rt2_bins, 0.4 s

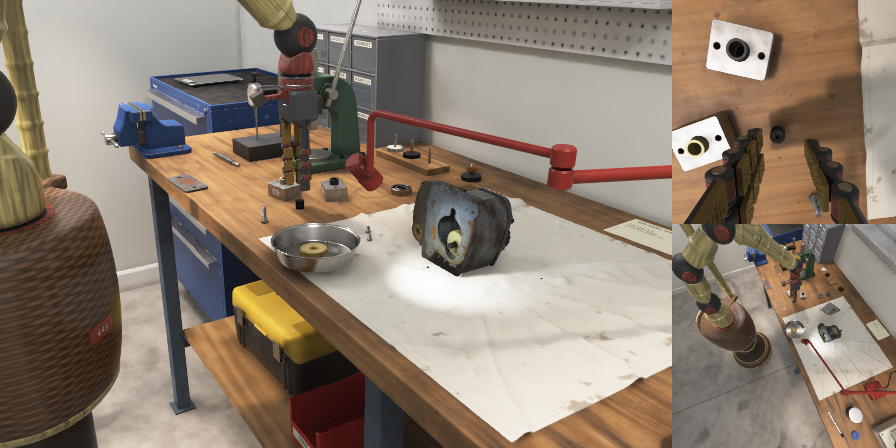R 432 390 69, 1 -2 -100, 64 -77 2, 40. Camera 811 -799 464, -23 90 -37, 97 25 0

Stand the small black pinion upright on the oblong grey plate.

0 126 131 122 127 129 129 178
